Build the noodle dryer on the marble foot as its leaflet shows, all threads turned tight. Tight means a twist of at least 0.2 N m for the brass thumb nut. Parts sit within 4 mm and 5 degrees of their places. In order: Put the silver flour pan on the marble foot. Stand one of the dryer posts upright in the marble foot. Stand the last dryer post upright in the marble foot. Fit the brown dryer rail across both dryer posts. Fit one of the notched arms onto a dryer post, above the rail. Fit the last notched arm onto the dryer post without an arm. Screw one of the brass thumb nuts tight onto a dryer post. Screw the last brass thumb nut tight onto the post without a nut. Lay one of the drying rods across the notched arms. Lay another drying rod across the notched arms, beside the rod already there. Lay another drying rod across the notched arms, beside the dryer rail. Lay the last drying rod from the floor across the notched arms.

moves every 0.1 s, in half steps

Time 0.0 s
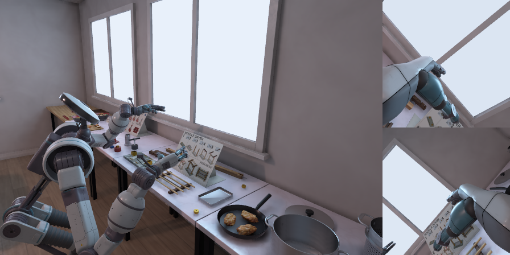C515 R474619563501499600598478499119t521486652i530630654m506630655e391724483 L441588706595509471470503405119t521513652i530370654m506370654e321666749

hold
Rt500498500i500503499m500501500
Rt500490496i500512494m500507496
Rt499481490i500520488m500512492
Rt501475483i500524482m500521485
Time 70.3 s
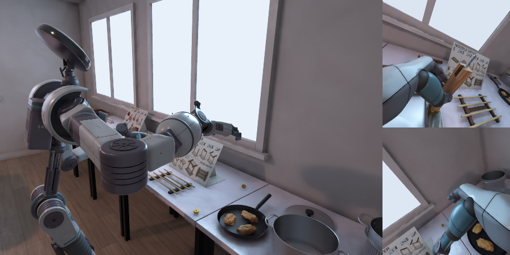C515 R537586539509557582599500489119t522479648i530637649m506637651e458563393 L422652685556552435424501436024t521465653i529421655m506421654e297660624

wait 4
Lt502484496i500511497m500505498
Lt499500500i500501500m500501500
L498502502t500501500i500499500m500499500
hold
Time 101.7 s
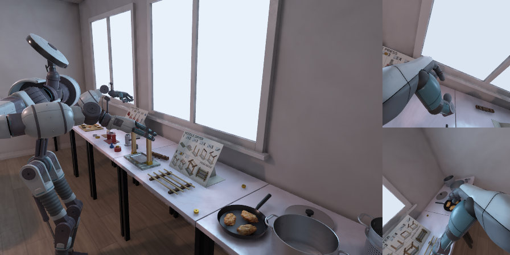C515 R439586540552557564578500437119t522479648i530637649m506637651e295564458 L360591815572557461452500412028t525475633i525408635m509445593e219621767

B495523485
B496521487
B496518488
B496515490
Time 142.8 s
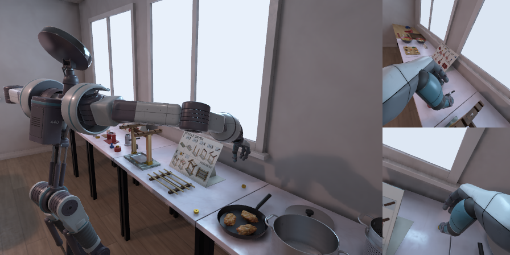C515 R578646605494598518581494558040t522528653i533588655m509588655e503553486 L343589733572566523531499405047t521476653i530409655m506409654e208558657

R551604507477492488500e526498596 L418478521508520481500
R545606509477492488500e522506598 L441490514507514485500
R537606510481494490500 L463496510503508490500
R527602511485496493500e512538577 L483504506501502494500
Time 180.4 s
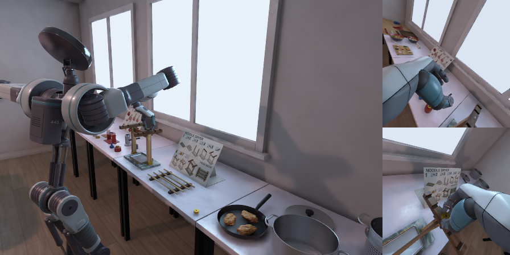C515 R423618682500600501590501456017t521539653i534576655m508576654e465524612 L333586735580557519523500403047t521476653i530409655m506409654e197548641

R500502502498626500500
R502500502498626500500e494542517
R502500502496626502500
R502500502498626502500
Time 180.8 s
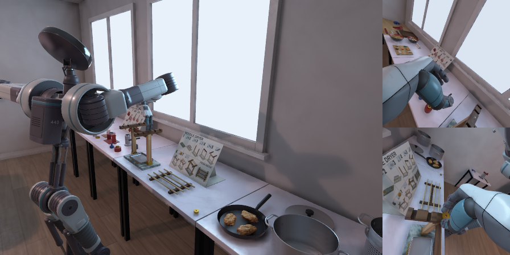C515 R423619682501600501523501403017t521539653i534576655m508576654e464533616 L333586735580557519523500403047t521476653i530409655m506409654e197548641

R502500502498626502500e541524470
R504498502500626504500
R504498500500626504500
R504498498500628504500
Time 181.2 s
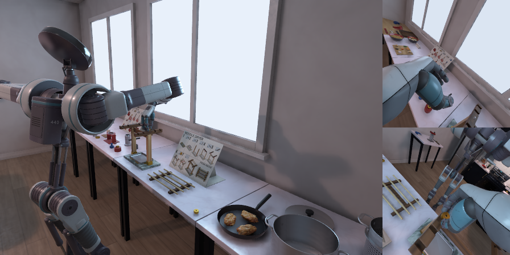C515 R424619682502600500440501420017t521539653i534576655m508576654e474537608 L333586735580557519523500403047t521476653i530409655m506409654e197548641

R504498498502628504500e579488405
R504498498502628504500
R502496498502626504500
R500498498502622504500e552446400
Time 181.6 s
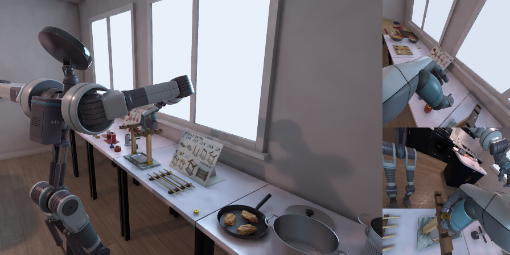C515 R424619682502600499400502496016t521539653i534576655m508576654e488532588 L333586735580557519523500403047t521476653i530409655m506409654e197548641

R500498498504614504500
R500498498504604504500
R498498498504588502500
R498498500502568502500
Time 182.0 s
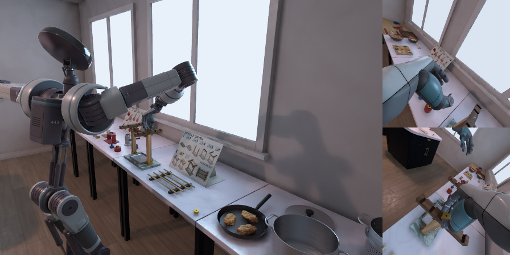C515 R424619681501600499423501564016t520539653i534576655m508576654e489513577 L333586735580557519523500403047t521476653i530409655m506409654e197548641

R500498500502540502500
hold
R504498500502504500500
hold
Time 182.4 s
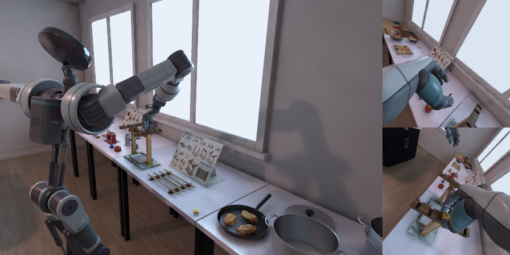C515 R424619681500600500436500577016t521539653i534576655m508576654e484503577 L332586735580557519523500403047t521476653i530409655m506409654e197548641

R500498500
Ri498490497m500493498
Rt503513496i499492497m500495498
R500498500500498500500t501505499i499497499m500498499
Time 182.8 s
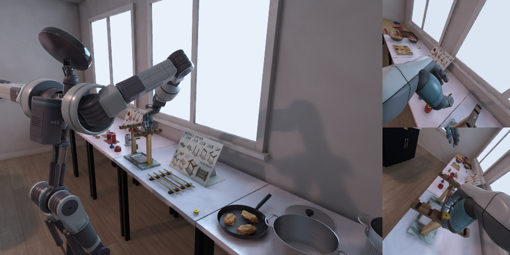C515 R424619681500600500436500577017t521539653i534576655m508576654e484503577 L333586735580557519523500403047t521476653i530409655m506409654e197548641

R502498500500494500500t500499500i500501500m500500499
R502498500500480500500m500501500
R500498502500462500500i500501500
R502500502500438500500t500500499i500501500m500501500
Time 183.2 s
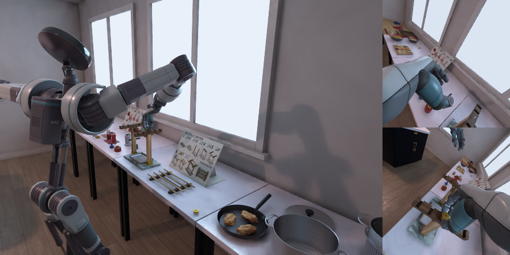C515 R424619681501600500426501567020t521537653i534578655m508577654e489511576 L333586735580557519523500403047t521476653i530409655m506409654e197548641

R502502502500418500500t500498500i500503500m500503500
R502502502500404500500t500494500i500507500m500507500
R500500504498394500500t500492501i500507500m500508500e478576575
R496500504498386500500t501495500i500504500m501505500
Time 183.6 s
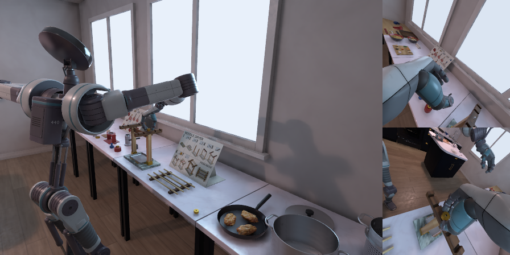C515 R425619682501600501400501509031t521532653i534584655m508584654e491532584 L333586735580557519523500403047t521476653i530409655m506409654e197548641

R492500503498384498500
R492502503498384498500
R494500503498382496500e421508597
R496502500498382496500
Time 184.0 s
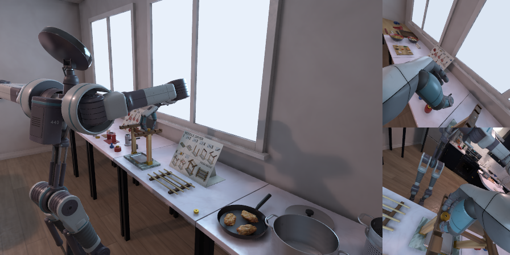C515 R424619682499600501426500433035t521530653i534585655m509585654e479538603 L333586735580557519523500403047t521476653i530409655m506409654e197548641

R496500500498382496500e425488574
R496502500498384496500
R494500501499384494500
R494500499502382496500e453460529
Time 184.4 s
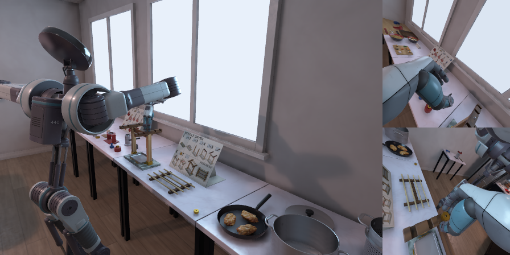C515 R424619682499600500498500400035t521530653i534585655m509585654e467537614 L333586735580557519523500403047t521476653i530409655m506409654e197548641

R496498498502382496500e455430517
R500498496502382496500
R500502496502382496500e491444491
R500502496502382496500
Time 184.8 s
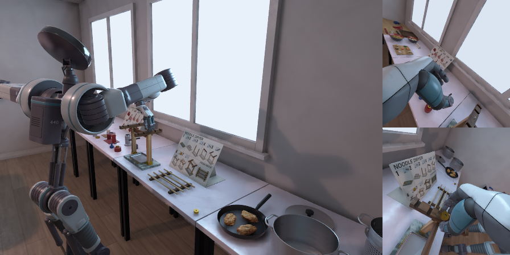C515 R423619682499600500572501431035t521530653i534585655m509585654e463525615 L332587735580557518523500403047t521476653i530409655m506409654e197548641

R502498498502384496500
R502500496502384498500e533456452
R504500496502382500500e554472438
R502498498502382500500
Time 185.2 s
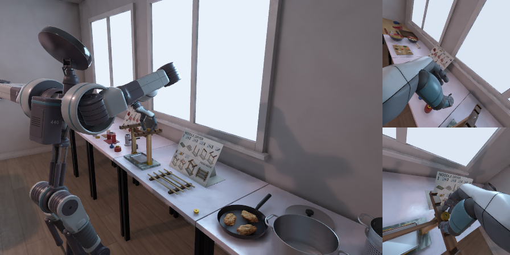C515 R423619682500600499600500495035t521530653i534585655m509585654e469517606 L333586735580557519523500403047t521476653i530409655m506409654e197548641

R502502496502382500500
R504498498502382500500
R504498498502382502500e578498395
R502498498502386504500
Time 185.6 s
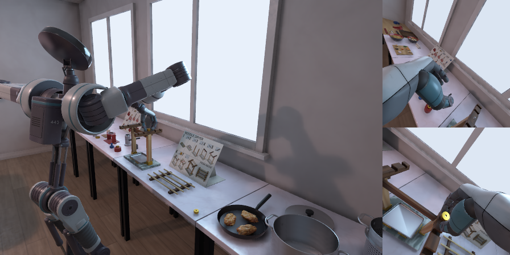C515 R424619681502600498563500577035t521530653i534585655m509585654e483516589 L333586735580557519523500403047t521476653i530409655m506409654e197548641

R502498498502394504500e557504408
R502496500502404504500
R500496502502418502500
R498502500502434504500e515494466
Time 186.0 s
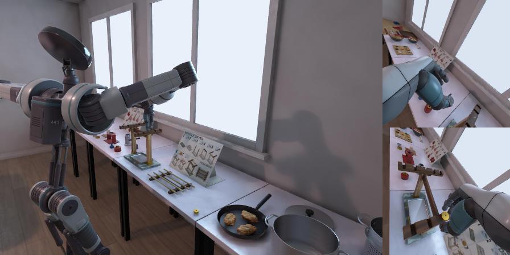C515 R424619681502600499501501600035t521530653i534585655m509585654e492516574 L333586735580557519523500403047t521476653i530409655m506409654e197548641

R500500502502460504500
hold
R500500500500496502500
hold
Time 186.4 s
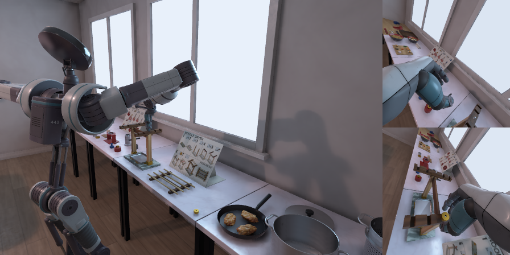C515 R424619681501600500483500599035t521530653i534585655m509585654e492515572 L333586735580557519523500403047t521476653i530409655m506409654e197548641

hold
Rt500501500i500498500m500499500
Rt500504500i500494500m500496500
Rm500495500
Rt500504500i500494499m500495500
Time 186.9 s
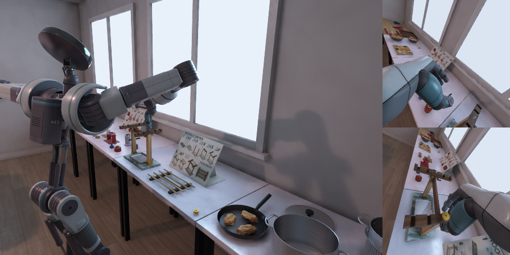C515 R424619681500600500483500598030t522532653i534582655m509583654e492515572 L333586735580557519523500403047t521476653i530409655m506409654e197548641

Rt500503500i500494499m500495500
Rt500503500i500495500m500495500
Rt500503500m500495500
Rt500498500i499502500m500495500
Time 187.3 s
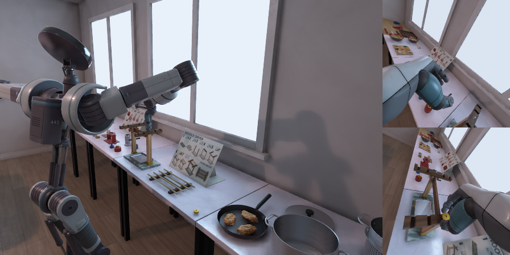C515 R424619681500600500483500598020t522535653i534576655m509577655e492515572 L333586735580557519523500403047t521476653i530409655m506409654e197548641

Rt500502499i499499499m500499499
Rt501509498i499495498m499497498
Rt501514497i499493499m499497498
Rt501510498i499495499
R500498498500502500500t501510498i499494499
